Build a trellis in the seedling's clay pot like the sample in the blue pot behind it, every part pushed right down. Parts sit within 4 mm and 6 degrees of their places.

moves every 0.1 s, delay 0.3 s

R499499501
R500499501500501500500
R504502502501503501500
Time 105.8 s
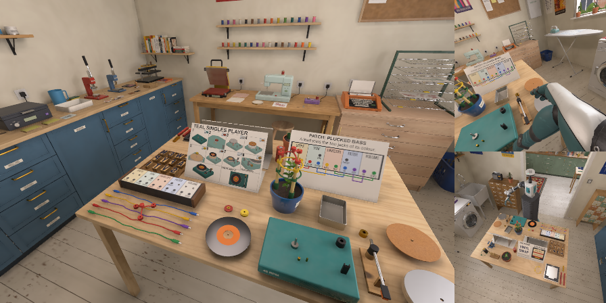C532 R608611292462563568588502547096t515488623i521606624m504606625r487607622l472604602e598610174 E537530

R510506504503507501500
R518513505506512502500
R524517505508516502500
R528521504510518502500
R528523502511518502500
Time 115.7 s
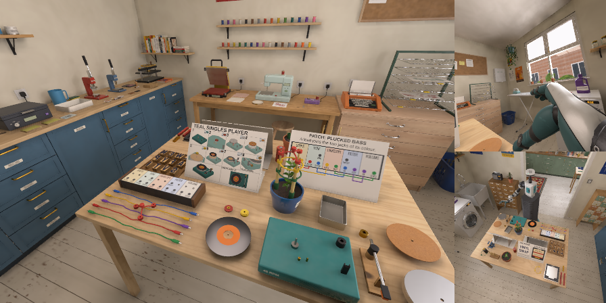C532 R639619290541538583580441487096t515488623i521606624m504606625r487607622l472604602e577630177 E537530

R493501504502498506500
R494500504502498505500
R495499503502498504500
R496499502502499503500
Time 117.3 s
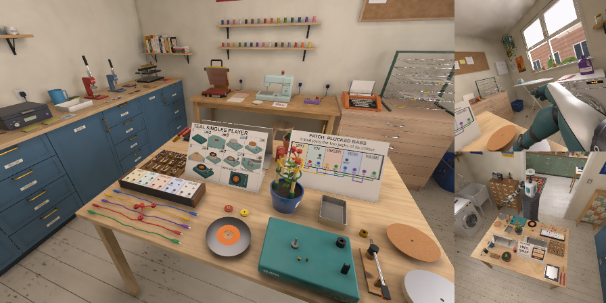C532 R634620293531537587588455488096t515488623i521606624m504606625r487607622l472604602e576631178 E537530

hold
R500496502501500499500
R502491504504500498500
R505484506507499496500
R508476508510497494500
R509471510512496492500
R508466512515494490500
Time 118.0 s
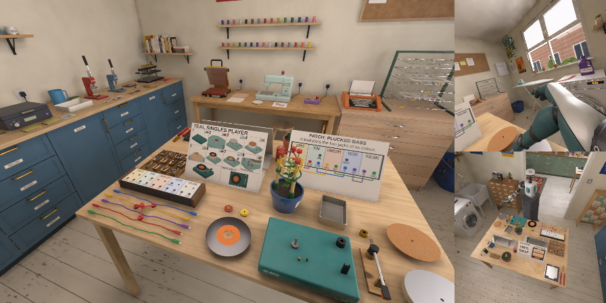C532 R635618294531534589588453487096t515488623i521606624m504606625r487607622l472604602e577631179 E537530

R506462514516492489500
R504460515516489488500
R500460517514486488500
R497463518512483488500
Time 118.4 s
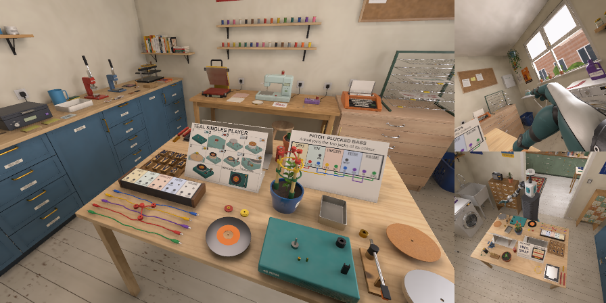C532 R638605298528514595583446484096t515488623i521606624m504606625r487607622l472604602e579631183 E537530

R494467518509481488500
R492474519504479489500
R490481520499479492500e512496521
R491487520495479494500e511494522
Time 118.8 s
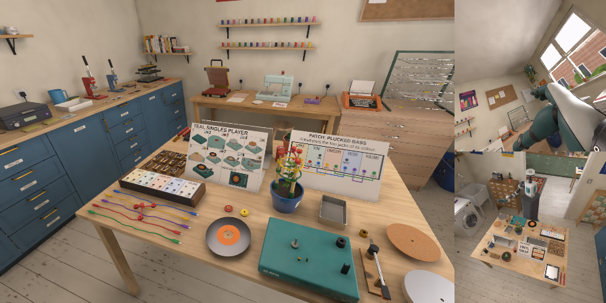C532 R638589305508493599575435489096t515488623i521606624m504606625r487607622l472604602e583630191 E537530

R492494519491480497500
R495500518486481499500
R500506515483484501500
R504510513481488503500
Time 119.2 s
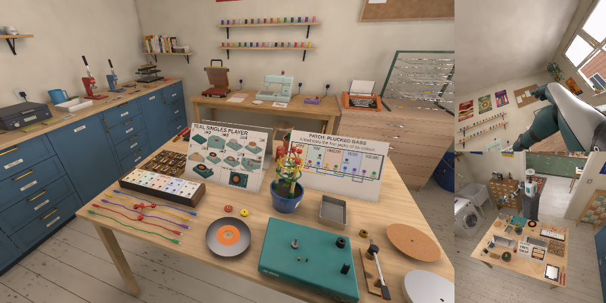C532 R634584312478495597568427512096t515488623i521606624m504606625r487607622l472604602e587628200 E537530

R506512510480491505500
R508513507480494507500
R510513504481496508500
R510511502483499507500
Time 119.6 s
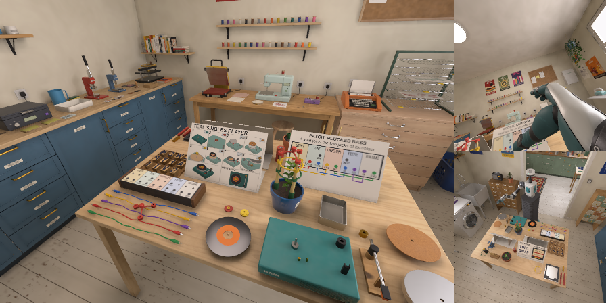C532 R634588318458517589564436542096t515488623i521606624m504606625r487607622l472604602e591624208 E537530

R509509501485500506500
R507507500488501505500
R505505500491501504500
R503503499494501503500
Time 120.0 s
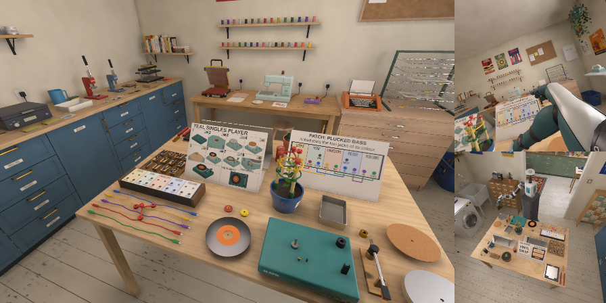C532 R638594319451533581567456559096t515488623i521606624m504606625r487607622l472604602e594621213 E537530

hold
hold
hold
hold
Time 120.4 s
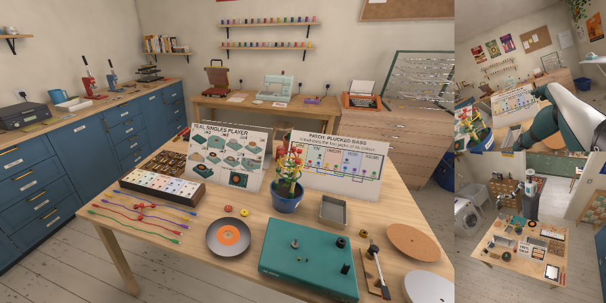C532 R640597319450540577570467563096t515488623i521606624m504606625r487607622l472604602e595620215 E537530

hold
R498497500
hold
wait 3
Rr500497501
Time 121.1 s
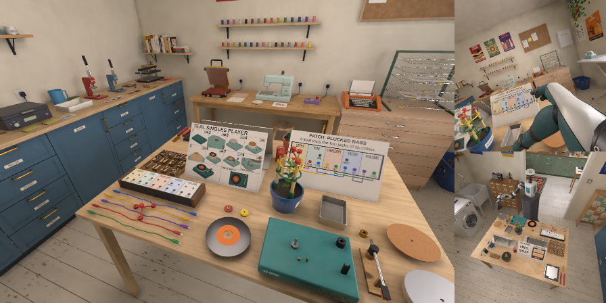C532 R640597319450540577570467563096t515488623i521606624m504606625r487607622l472604602e595620215 E537530

Ri501500500m501500500r500476499l501488505
Ri502500500m502500500r501442481l504457504
Ri502500500r502442455l507438480
Rr502465452l505453456
Rr501491470l502481458
Rr501499490l501499480
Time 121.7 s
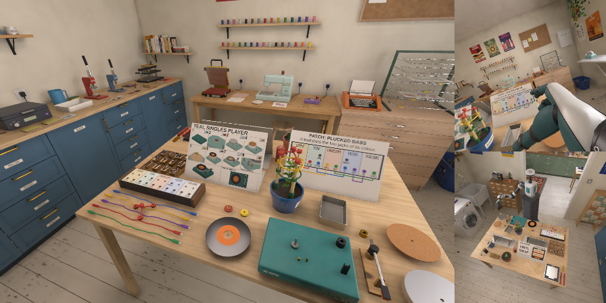C532 R640597319450540577570467563096t515488623i523605624m506606625r489549600l476558604e595620215 E537530

Rl500501493
R499498499498501500500t500508501i500489501m500492500r500501495l501501496
R504496495494504500500t500512501i500485501m500488500
R509494491490508500500t500514501i501487500m500488500
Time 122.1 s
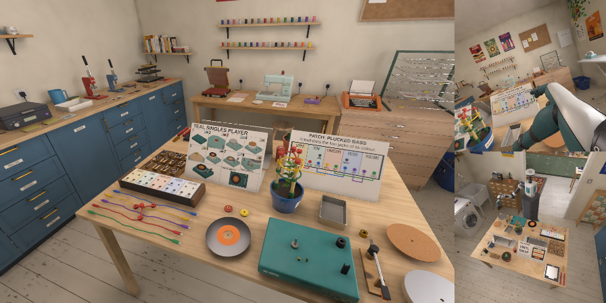C532 R640597319450540577570467563096t515488623i523606624m506606625r490540571l479539562e595620215 E537530

R513493488487511500500t500512500i501489500m500488500
R514493487486512501500t500512500i500488500m500488500
R514493487485512501500t500513500i500488500m500488500
R515494487485511501500t500512500i500488500m500488500
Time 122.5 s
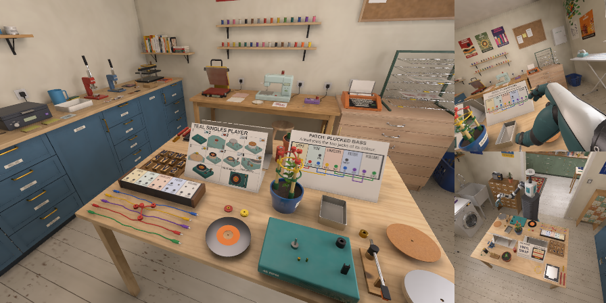C532 R644596316457549576576475560071t515503624i524588625m506591625r490540566l479540559e595619215 E537530

R515493487485512501500t500510500i500490500m501488500
R515493487485512501500t500509500i500495500m501490500
R515493487484512501500t500502500i500497500m500495500
R514493488485511501500t500503500m500497500
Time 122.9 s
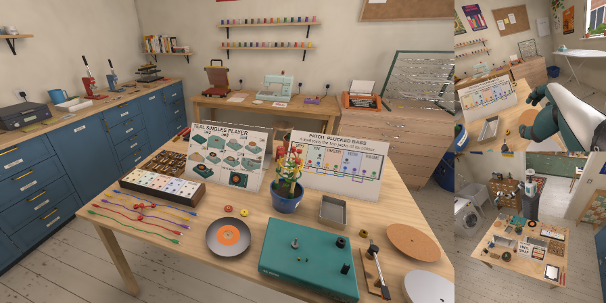C532 R651595310468563571586488550041t515518624i524572625m506575625r490540566l479540559e597616219 E537530

R512494490487510500500t500503499i500497499m500498499
R509496492490507500500t500501500i500499500m500499500
R504496495494504500500t500503500i500498500m500498500
Rt500500501i500501500m500501500
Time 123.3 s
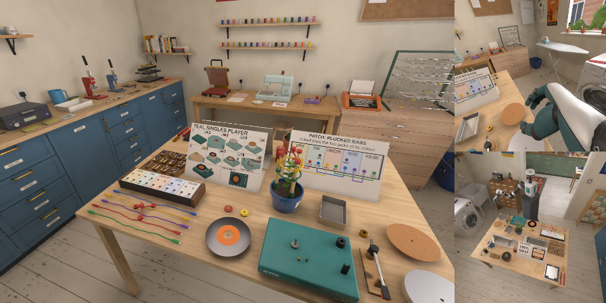C532 R658593305477576561593498538031t515523624i524569625m507569625r490540566l479540559e599611227 E537530

Ri500501500m500501500
Rm500501500
hold
Rt500500499 B500498501
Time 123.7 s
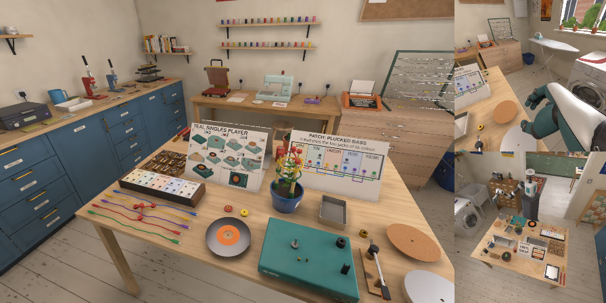C532 R660593304479579558594500534030t515524625i524569625m507569625r490540566l479540559e599609230 E537530

B501494503
B503488506
B505483508
B506477511
B507471514
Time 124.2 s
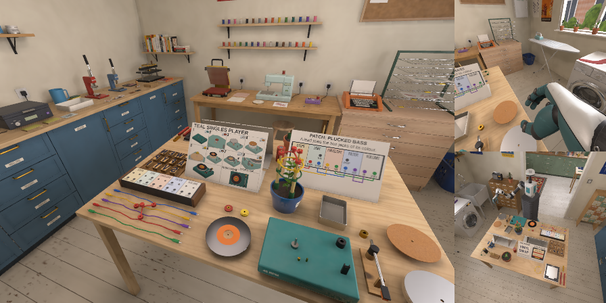C532 R660593304479579558594500535030t515524624i524569625m507569625r490540566l479540559e600609229 E537530

B508466516
B509462518
B511458520
B512453523
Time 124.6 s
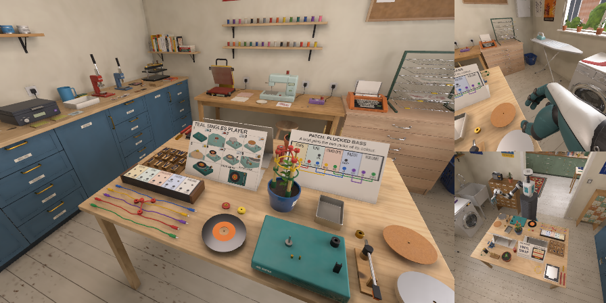C532 R660593304479579558594500535030t515524624i524569625m507569625r490540566l479540559e600609229 E537530

B513449525
B514445527
B515442528
B515440529
